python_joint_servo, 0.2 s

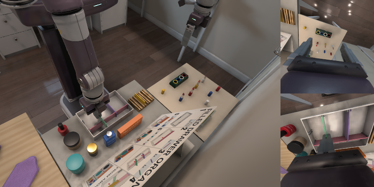R joints -4 56 27 81 0 16 3, 461 -158 60, -1 0 -100, -1 100 0, 2. L joints 19 41 9 90 0 39 -12, 485 340 247, 0 1 -100, -13 99 0, 94. Torso joints 818. Base. Camera 777 -300 645, -39 48 -79, 67 74 12
right.servo_j([-0.076, 0.977, 0.469, 1.419, 0.005, 0.280, 0.061])
right.gripper.move(0.002)
left.servo_j([0.340, 0.711, 0.157, 1.578, -0.006, 0.688, -0.205])
left.gripper.move(0.094)
torso.move(0.818)
base.move(0.000, 0.000, 0.000)

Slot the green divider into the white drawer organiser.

right.servo_j([-0.075, 1.018, 0.473, 1.390, 0.006, 0.261, 0.059])
right.gripper.move(0.000)
